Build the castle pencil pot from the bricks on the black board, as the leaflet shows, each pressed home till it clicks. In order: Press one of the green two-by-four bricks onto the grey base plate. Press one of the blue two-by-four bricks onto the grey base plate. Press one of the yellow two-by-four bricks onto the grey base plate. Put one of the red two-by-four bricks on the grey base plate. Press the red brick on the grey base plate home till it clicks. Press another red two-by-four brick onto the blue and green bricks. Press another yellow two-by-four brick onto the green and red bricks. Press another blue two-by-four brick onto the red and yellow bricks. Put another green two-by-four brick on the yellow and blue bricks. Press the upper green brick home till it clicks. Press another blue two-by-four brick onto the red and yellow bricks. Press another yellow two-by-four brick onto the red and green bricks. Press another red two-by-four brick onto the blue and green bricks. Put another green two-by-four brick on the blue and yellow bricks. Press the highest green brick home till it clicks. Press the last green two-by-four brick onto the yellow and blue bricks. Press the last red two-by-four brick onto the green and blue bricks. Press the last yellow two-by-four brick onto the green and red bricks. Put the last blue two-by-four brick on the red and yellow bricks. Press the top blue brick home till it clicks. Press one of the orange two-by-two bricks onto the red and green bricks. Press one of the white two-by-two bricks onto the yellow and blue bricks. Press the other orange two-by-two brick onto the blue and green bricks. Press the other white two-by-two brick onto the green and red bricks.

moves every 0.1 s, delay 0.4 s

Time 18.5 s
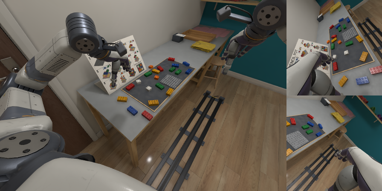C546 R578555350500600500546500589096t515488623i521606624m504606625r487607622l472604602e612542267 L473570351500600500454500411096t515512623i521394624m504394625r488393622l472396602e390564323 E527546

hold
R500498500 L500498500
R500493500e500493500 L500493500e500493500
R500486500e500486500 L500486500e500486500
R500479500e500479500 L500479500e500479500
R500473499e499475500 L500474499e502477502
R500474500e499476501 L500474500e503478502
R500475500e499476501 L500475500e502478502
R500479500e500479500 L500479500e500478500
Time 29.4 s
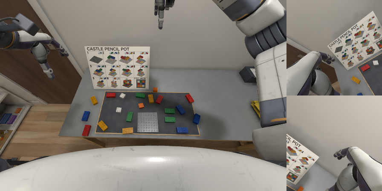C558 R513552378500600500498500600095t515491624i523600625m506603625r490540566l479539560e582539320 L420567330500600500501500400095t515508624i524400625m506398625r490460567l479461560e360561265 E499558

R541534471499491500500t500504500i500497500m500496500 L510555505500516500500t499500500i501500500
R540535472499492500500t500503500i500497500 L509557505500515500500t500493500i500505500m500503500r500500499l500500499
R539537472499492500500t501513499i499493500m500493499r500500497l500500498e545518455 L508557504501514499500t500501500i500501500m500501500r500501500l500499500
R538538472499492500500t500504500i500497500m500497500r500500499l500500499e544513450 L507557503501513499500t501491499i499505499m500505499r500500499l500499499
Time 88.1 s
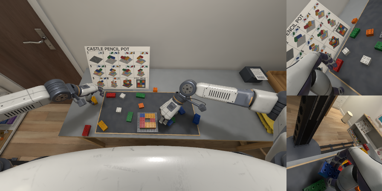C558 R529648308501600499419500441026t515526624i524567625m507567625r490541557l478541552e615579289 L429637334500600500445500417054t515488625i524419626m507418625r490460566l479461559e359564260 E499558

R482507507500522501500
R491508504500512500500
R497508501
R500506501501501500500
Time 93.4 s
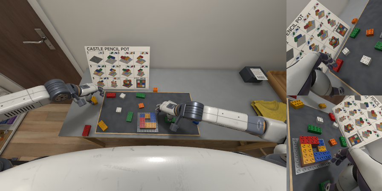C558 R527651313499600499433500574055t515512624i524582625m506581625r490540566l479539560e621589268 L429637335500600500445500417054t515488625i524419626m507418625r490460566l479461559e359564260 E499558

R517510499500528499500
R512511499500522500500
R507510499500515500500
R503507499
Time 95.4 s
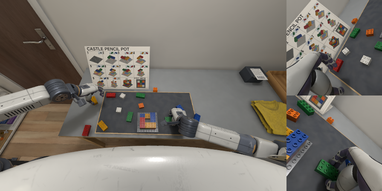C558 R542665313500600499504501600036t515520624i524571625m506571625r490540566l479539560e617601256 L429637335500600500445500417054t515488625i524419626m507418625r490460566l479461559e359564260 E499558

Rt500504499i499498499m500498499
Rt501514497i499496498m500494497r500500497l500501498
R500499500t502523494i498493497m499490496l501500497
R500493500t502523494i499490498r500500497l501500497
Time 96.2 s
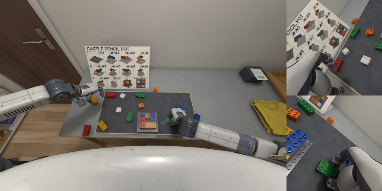C558 R542665313500600499504501600027t515525624i523566625m506566625r490540563l479539557e617601256 L429637334500600500445500417054t515488625i524419626m507418625r490460566l479461559e359564260 E499558

R456476506500499500500e465527526
R448482507500499500500r500501497l500501498e454533527
R446487508500498500500e449531528
R445492508e446528527
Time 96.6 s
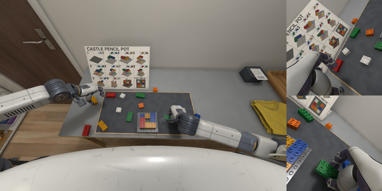C558 R538655314500600500504500600026t515524624i524566625m507566625r490540560l479539554e616601258 L429637335500600500445500417054t515488625i524419626m507418625r490460566l479461559e359564260 E499558

R447496508500499500500r500501499l500501499e447523524
R455502506500499500500
R467507504
R482509502500499500500
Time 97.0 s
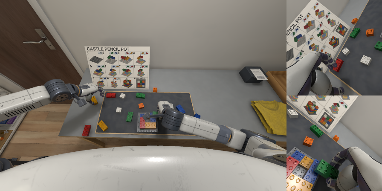C558 R519649316500600500502500600026t515524624i524566625m507566625r490541557l479540552e601612268 L429637334500600500445500417054t515488625i524419626m507418625r490460566l479461559e359564260 E499558

R493508501
hold
hold
hold
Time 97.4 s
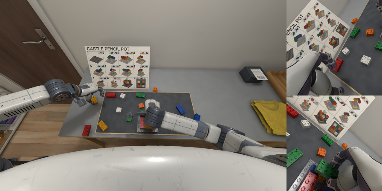C558 R503650318500600499501501600026t515524624i524566625m507566625r490542556l478541551e584619275 L429637334500600500445500417054t515488625i524419626m507418625r490460566l479461559e359564260 E499558

hold
R499503501500499501500
R499507502500497502500
R499511501
R500512500
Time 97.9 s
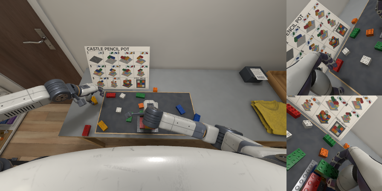C558 R502651319500600500500500600026t515524624i524566625m507566625r490542556l478541551e582620275 L429637334500600500445500417054t515488625i524419626m507418625r490460566l479461559e359564260 E499558

R501511498
R502508498
R502506498
R501504499
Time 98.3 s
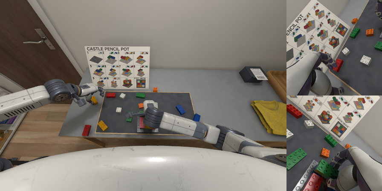C558 R502654319499600500498500600026t515524624i524566625m507566625r490542556l478541551e583620274 L429637334500600500445500417054t515488625i524419626m507418625r490460566l479461559e359564260 E499558

R500504499
R500504500
R500503500
hold
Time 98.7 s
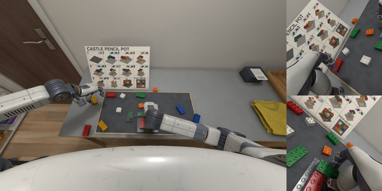C558 R502657318498600500498500600026t515524624i524566625m507566625r490542556l478541551e584620273 L429637335500600500445500417054t515488625i524419626m507418625r490460566l479461559e359564260 E499558

hold
Rt501517495i499493498m499492497r499501500
Rt500506499i500498499m500497499r500501500
Rt500499500i500501500m500501500r500499500
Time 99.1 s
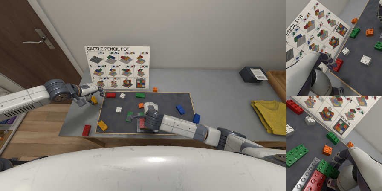C558 R502658319498600500498500600026t515524624i524566625m507565625r490542556l478541551e584620273 L429637335500600500445500417054t515488625i524419626m507418625r490460566l479461559e359564260 E499558

Rt500497500i500503500m500503500r500499500
Rt500495500i500505500m500505500
Rt500495500i500507500m500508500r500500503l500500503
Rt500498500i500505500m500505500r500499504l500499503
Rr500499507l501498506
R500499500t500501500
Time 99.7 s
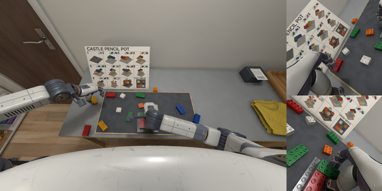C558 R502658318498600500498500600032t515522624i524568625m506568625r490542556l478541551e584620272 L429637334500600500445500417054t515488625i524419626m507418625r490460566l479461559e359564260 E499558

Rr500500504l500500503
R500499500l500500502
R500499500r500500502
R500497500
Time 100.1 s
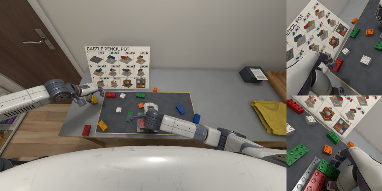C558 R502659318498600500498500600041t515519624i524574625m506574625r490541562l479540556e584620272 L429637335500600500445500417054t515488625i524419626m507418625r490460566l479461559e359564260 E499558

R500490500l500500501
R499484501e498497508
R497485506500501499500
R494491511500502498500
R492498516
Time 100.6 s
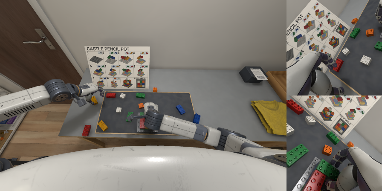C558 R502658318498600500498500600040t515519624i524574625m506574625r490541566l479539559e584620272 L429637335500600500445500417054t515488625i524419626m507418625r490460566l479461559e359564260 E499558

R491502517
R494505513
R498508505
R500512500
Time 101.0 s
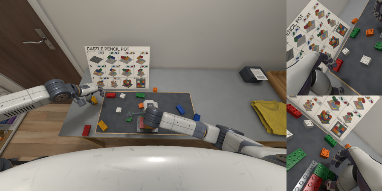C558 R501653320499600500499500600040t515519624i524574625m506574625r490541566l478539560e582620276 L429637335500600500445500417054t515488625i524419626m507418625r490460566l479461559e359564260 E499558

R500514499
R500516499500501500500
R501518500
R502517500t502500501
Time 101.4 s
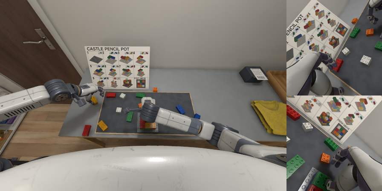C558 R499654325500600499499501600040t515519624i524574625m506574625r490541566l478539560e579620278 L429637334500600500445500417054t515488625i524419626m507418625r490460566l479461559e359564260 E499558

hold
R502517499t504501502
R502516499
R502511499t505501502
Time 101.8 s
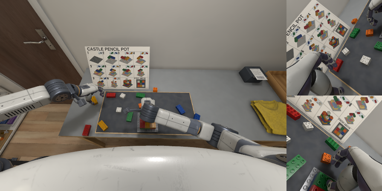C558 R498656326499600499500501600040t513519623i524574625m506574625r490541566l478539560e579620278 L429637335500600500445500417054t515488625i524419626m507418625r490460566l479461559e359564261 E499558

R502505499e503499500
R502499500t505500501
R501494500t505500501
R500494499
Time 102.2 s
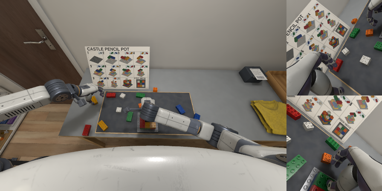C557 R498656326499600498500502600040t513520624i524574625m506574625r490541566l478539560e578620278 L429637335500600500445500417054t515488625i524419626m507418625r490460566l479461559e359564261 E499558

Rt501499500
Rt498499499
Rt497499499
hold
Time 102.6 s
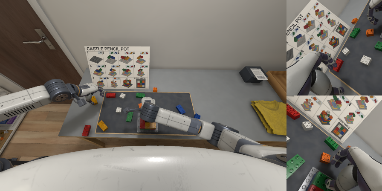C558 R499654325500600499500501600039t518520625i524574625m506574625r490541566l478539560e579620278 L429637334500600500445500417054t515488625i524419626m507418625r490460566l479461559e359564260 E499558

hold
R500500500
R502497500500497500500t499493500i500507501m500507501
R505492501500493500500m500507500
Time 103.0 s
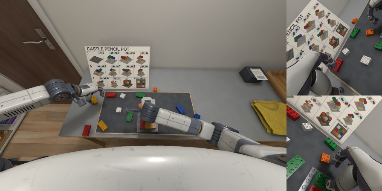C558 R499654325500600500500500600040t516519625i524574625m506574625r490541566l478539560e579620278 L429637334500600500445500417054t515488625i524419626m507418625r490460566l479461559e359564260 E499558

R512490502500486500500i500505500m500506500
R519491503500479500500t500498500
R527494503500472500500
R532496503500469500500
R534498503500468500500e557457499
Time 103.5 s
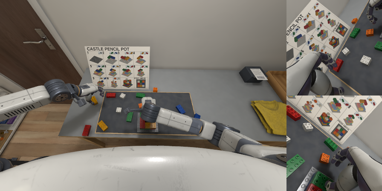C558 R500653325500600500496500600050t515514625i524580626m506579626r490541566l478539560e581619278 L429637335500600500445500417054t515488625i524419626m507418625r490460566l479461559e359564260 E499558

R535499503500467501500
R536500504499467501500
R537501504499467501500
R538501504500468500500
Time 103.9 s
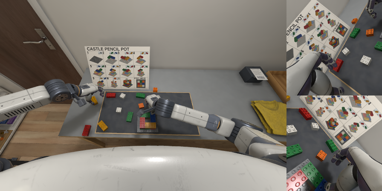C558 R509650326501600500464500593054t515512624i524581625m506581625r490541566l478539560e597609279 L429637334500600500445500417054t515488625i524419626m507418625r490460566l479461559e359564260 E499558

R538502504500468500500
R538502504499468501500
R537503505499468501500
R537504505500468501500
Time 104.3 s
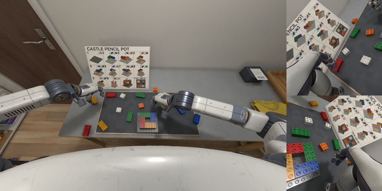C558 R522650327501600500428501570054t515512624i524581625m506581625r490541566l478539560e615592278 L429637334500600500445500417054t515488625i524419626m507418625r490460566l479461559e359564260 E499558

R536505504500468500500
R535506503500467500500
R534506503499467501500
R531507503499468501500
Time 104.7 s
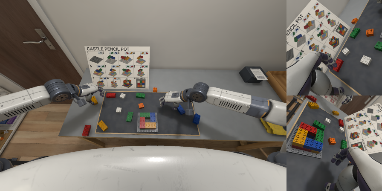C558 R537651328501600500406501534054t515512624i524581625m506581625r490541566l478539560e623577278 L429637335500600500445500417054t515488625i524419626m507418625r490460566l479461559e359564260 E499558

R527509503500471500500
R520510503500476500500
R514510502500483500500
R507507501500489500500
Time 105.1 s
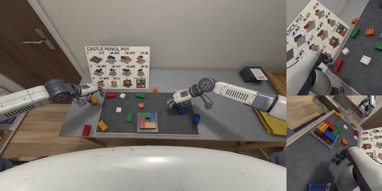C558 R550653330500600500400500493054t515512624i524581625m506581625r490541566l478539560e624575278 L429637335500600500445500417054t515488625i524419626m507418625r490460566l479461559e359564260 E499558

R503504500
hold
hold
hold
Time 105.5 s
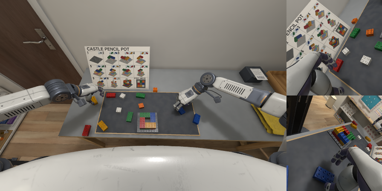C558 R559656331499600500408499461054t515512624i524581625m506581625r490541566l478539560e621578281 L429637334500600500445500417054t515488625i524419626m507418625r490460566l479461559e359564260 E499558

R500508500500500499500t500506500i500495500m500495500
R500515500
R500519499t500505500i500495500m500495500
R500515500t500504500i500495500m500495500
R499511500t500504500i500495500m500495500
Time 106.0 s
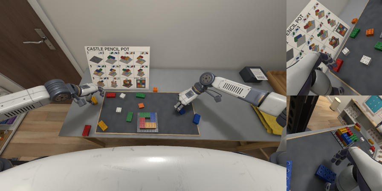C558 R559657331500600500410500457054t515512624i524581625m506581625r490541566l478539560e620578282 L429637335500600500445500417054t515488625i524419626m507418625r490460566l479461559e359564260 E499558

R499506500t500504500i500495500m500495500
R500504500t500504500i500495500m500495500
Rt500505500i500495500m500495500
Rt500505500i500495500m500495500
